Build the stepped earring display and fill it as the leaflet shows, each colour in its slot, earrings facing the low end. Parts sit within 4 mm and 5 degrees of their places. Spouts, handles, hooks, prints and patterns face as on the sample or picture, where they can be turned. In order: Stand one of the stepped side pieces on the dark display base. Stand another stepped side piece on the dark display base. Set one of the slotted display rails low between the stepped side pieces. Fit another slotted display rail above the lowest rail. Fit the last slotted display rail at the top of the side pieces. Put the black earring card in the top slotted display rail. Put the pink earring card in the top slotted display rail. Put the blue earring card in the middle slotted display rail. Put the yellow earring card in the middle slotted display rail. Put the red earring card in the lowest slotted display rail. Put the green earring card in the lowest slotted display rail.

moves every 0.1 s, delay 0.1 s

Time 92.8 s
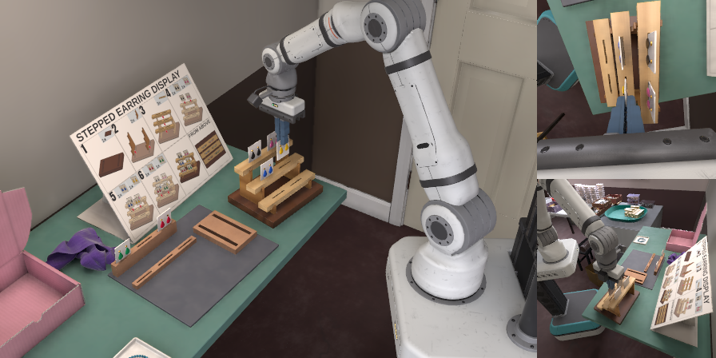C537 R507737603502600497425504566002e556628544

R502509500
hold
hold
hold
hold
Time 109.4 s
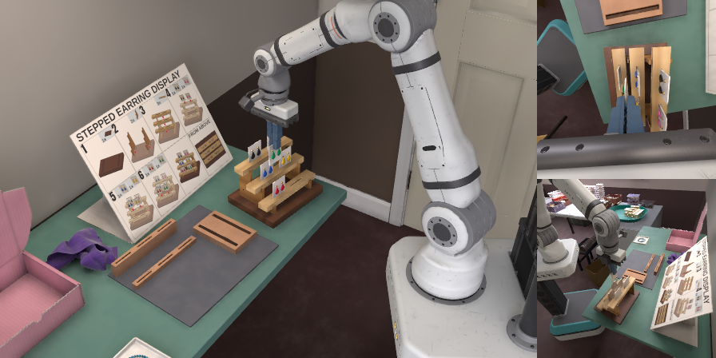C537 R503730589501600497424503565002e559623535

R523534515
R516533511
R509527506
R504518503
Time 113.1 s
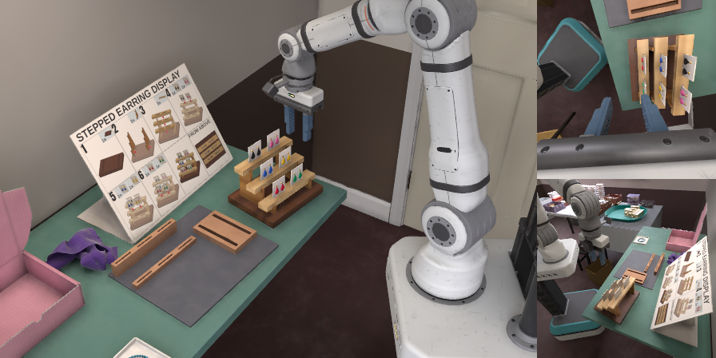C537 R515715580502600498425503567040e572616522

R500500500
hold
hold
hold
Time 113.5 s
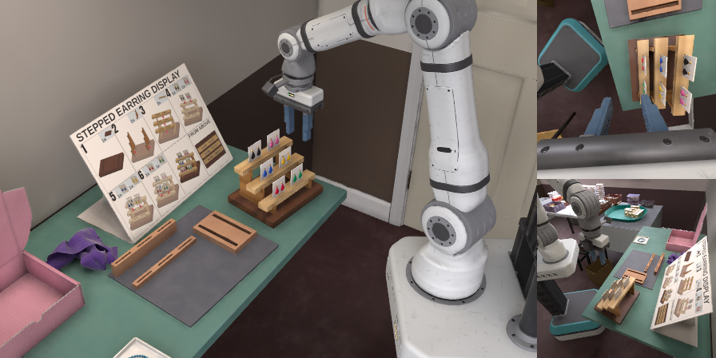C537 R515715580502600497425503567040e572616522

hold
hold
hold
hold
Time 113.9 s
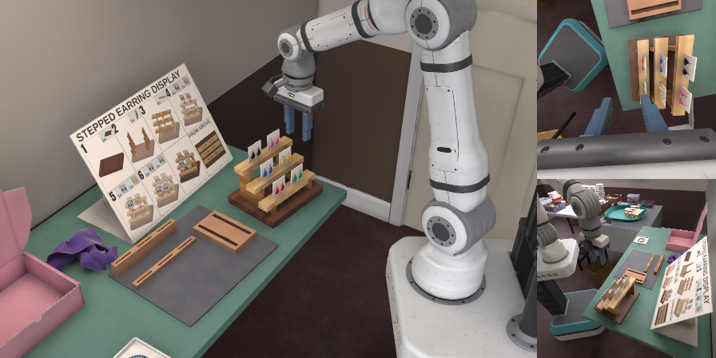C537 R515715580502600497425503567040e572616522

done
